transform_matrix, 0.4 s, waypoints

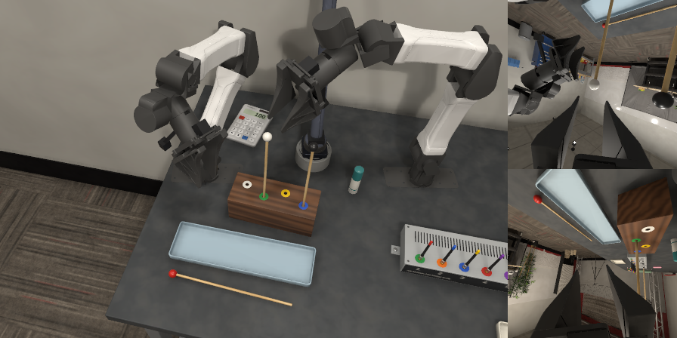R 218 -277 190, 58 53 -62, -79 56 -26, 46. L 177 -115 335, 55 -76 -36, 80 59 -2, 43. Camera 802 -154 979, -61 -1 -79, -2 100 0
right matrix: -0.209 -0.788 0.579 0.218 -0.638 0.559 0.531 -0.277 -0.741 -0.258 -0.619 0.190; gripper: 0.046
left matrix: -0.227 0.804 0.550 0.177 0.276 0.595 -0.755 -0.115 -0.934 -0.020 -0.357 0.335; gripper: 0.043

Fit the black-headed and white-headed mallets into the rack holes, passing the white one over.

right matrix: -0.209 -0.788 0.579 0.218 -0.638 0.559 0.531 -0.277 -0.742 -0.258 -0.619 0.190
left matrix: -0.216 0.848 0.484 0.178 0.199 0.524 -0.828 -0.108 -0.956 -0.083 -0.282 0.387
